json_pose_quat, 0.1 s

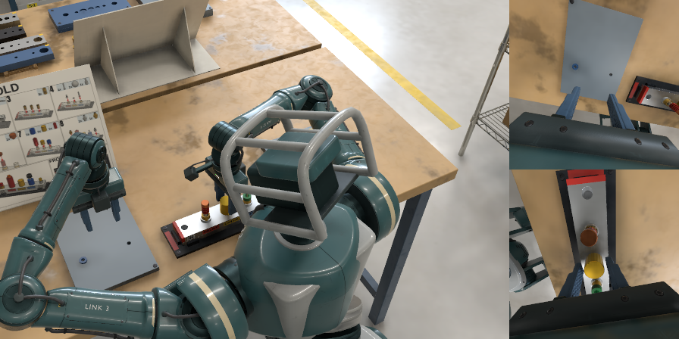R 302 -38 69, -1 0 -100, 100 -6 -1, 42. L 378 242 145, 1 0 -100, -19 -98 0, 50. Base. Camera -429 535 1138, 52 -47 -72, -64 -76 3
{"right": {"position": [0.302, -0.038, 0.069], "rotation": [0.003, -0.729, -0.684, 0.002], "gripper": 0.042}, "left": {"position": [0.378, 0.242, 0.145], "rotation": [0.001, 0.995, -0.098, 0.003], "gripper": 0.050}, "base": [0.000, 0.000, 0.000]}

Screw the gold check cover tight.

{"right": {"position": [0.301, -0.038, 0.068], "rotation": [-0.001, -0.729, -0.684, 0.003], "gripper": 0.002}}
